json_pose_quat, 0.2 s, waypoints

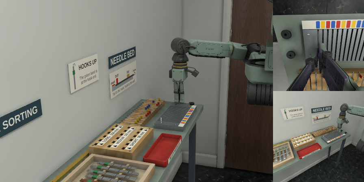R 582 -170 62, 1 0 -100, 2 100 0, 1. Base. Camera 220 1232 523, 37 -89 -28, -93 -37 -3
{"arm": {"position": [0.582, -0.170, 0.062], "rotation": [0.003, 0.008, 1.000, -0.001], "gripper": 0.001}, "base": [0.000, 0.000, 0.000]}

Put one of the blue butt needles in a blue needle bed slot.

{"arm": {"position": [0.582, -0.170, 0.054], "rotation": [0.001, 0.013, 1.000, 0.001], "gripper": 0.000}}
